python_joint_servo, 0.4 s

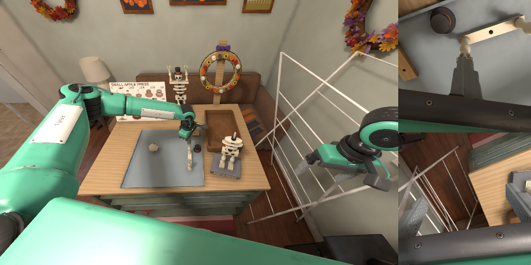R joints -22 123 19 136 107 -64 54, 388 -324 345, 0 0 -100, 0 100 0, 110. L joints 88 33 -112 93 -93 67 -45, 604 164 141, 1 1 -100, -96 28 -1, 0. Torso joints 728. Base. Head 11 47. Camera 132 14 744, 67 13 -73, 19 -98 0
right.servo_j([-0.391, 2.142, 0.326, 2.375, 1.871, -1.115, 0.939])
right.gripper.move(0.110)
left.servo_j([1.543, 0.572, -1.959, 1.619, -1.631, 1.168, -0.783])
left.gripper.move(0.000)
torso.move(0.728)
base.move(0.000, 0.000, 0.000)
head.move(0.188, 0.820)

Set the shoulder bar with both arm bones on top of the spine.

right.servo_j([-0.390, 2.142, 0.326, 2.377, 1.871, -1.116, 0.941])
left.servo_j([1.539, 0.655, -1.899, 1.625, -1.532, 1.145, -0.900])
head.move(0.187, 0.820)
